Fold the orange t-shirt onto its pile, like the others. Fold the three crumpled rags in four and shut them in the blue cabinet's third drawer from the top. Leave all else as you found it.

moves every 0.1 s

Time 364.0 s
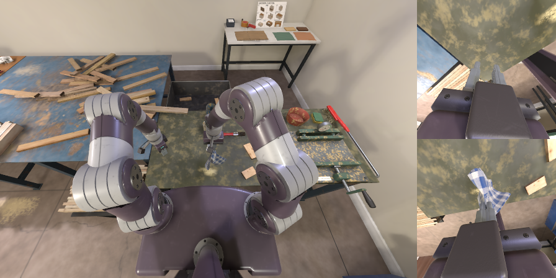C557 R507666342500600500600500500003e527553305 L437682342500600500565500424030e445563307 E500557

B475474470
B469469464
B464464458
B460460453
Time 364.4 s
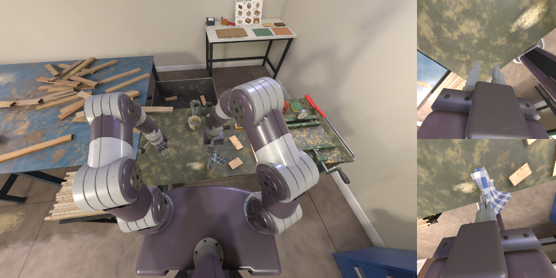C557 R507666342500600500600500500003e526552305 L436681342500600500565500424030e444563307 E500557

B457457449
B454454445
B450452441
B449451440
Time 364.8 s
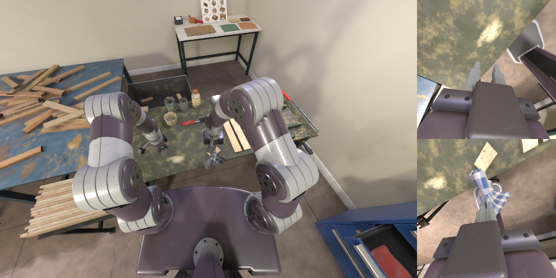C557 R506666342500600500600500500003e525553305 L436681342500600500565500424030e444563307 E500557

R500499498 B448450439
B448450440
B449450440
B451452442
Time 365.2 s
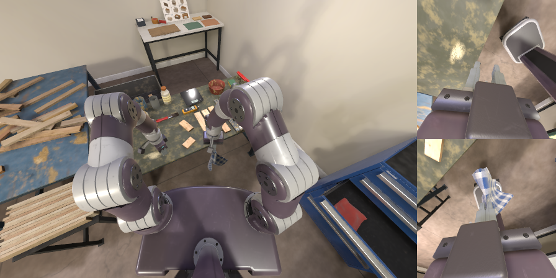C557 R506666342500600500600500500003e529553303 L435681342499600500565500424030e447563307 E500557

B453454445
B456457449
B460460452
B465465458
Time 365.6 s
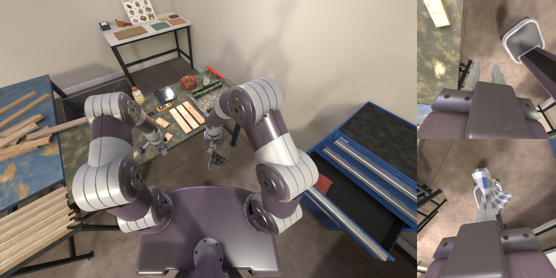C557 R506666342500600500600500500003e524553306 L435681343499600500565500424030e443563309 E500557

B470469463
B475474470
B480479476
B486486483
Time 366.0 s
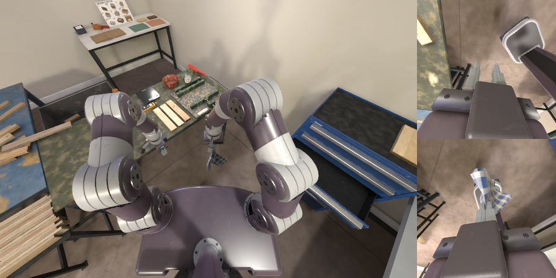C557 R506666343500600500600500500003e524553307 L435681343499600500565501424030e443563309 E500557

B492492491
B498496496
B504495495
L499500501 B509489488
